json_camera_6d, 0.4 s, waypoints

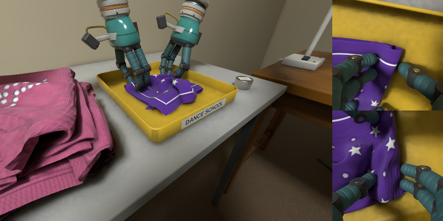R 13 -102 409, -33 86 39, -41 -50 76, 32, tips 0 -25 146, 12 26 147, -12 24 147. L -83 -77 375, 13 80 59, -70 -35 62, 28, tips 0 23 146, 12 -22 147, -12 -22 147. Base. Head -37 34. Camera 173, 0 -82 -57
{"right": {"position": [0.013, -0.102, 0.409], "rotation": [-0.850, -0.086, -0.520, -0.413, -0.504, 0.759], "gripper": 0.032, "thumb": [0.000, -0.025, 0.146], "index": [0.012, 0.026, 0.147], "middle": [-0.012, 0.024, 0.147]}, "left": {"position": [-0.083, -0.077, 0.375], "rotation": [-0.704, 0.494, -0.510, -0.698, -0.352, 0.623], "gripper": 0.028, "thumb": [0.000, 0.023, 0.146], "index": [0.012, -0.022, 0.147], "middle": [-0.012, -0.022, 0.147]}, "base": [0.000, 0.000, 0.000], "head": [-0.648, 0.601]}

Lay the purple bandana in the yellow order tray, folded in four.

{"right": {"position": [0.013, -0.102, 0.409], "rotation": [-0.850, -0.086, -0.520, -0.413, -0.504, 0.759], "gripper": 0.015, "thumb": [0.000, -0.015, 0.146], "index": [0.012, 0.017, 0.147], "middle": [-0.012, 0.014, 0.147]}, "left": {"position": [-0.081, -0.075, 0.373], "rotation": [-0.704, 0.494, -0.510, -0.699, -0.352, 0.623], "gripper": 0.013, "thumb": [0.000, 0.015, 0.146], "index": [0.012, -0.014, 0.147], "middle": [-0.012, -0.014, 0.147]}, "base": [0.000, 0.000, 0.000], "head": [-0.648, 0.601]}
